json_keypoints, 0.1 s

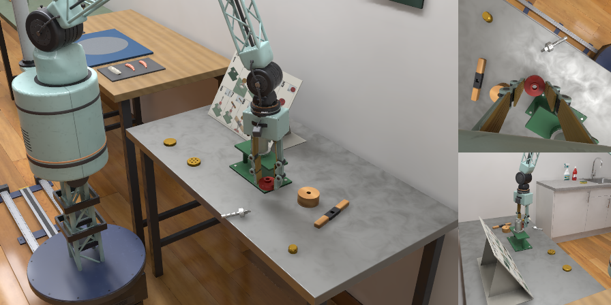R 424 -678 86, 3 -5 -100, -41 91 -6, 58. Camera -496 -1828 1030, 48 72 -50, 83 -56 -1
{"arm": {"points": [420.5, -671.6, 206.3, 439.7, -713.2, 88.7, 407.9, -642.1, 84.2]}}

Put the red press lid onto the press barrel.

{"arm": {"points": [420.3, -646.5, 260.5, 450.2, -686.7, 147.7, 412.6, -644.1, 137.4]}}
